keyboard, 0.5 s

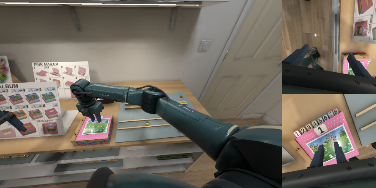R -247 426 328, 1 100 -1, 98 -1 -18, 28. L -424 292 127, -16 99 3, 18 0 98, 108. Base. Camera 511, 0 61 80, 100 0 0

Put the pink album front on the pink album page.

B -39 42 -17.1
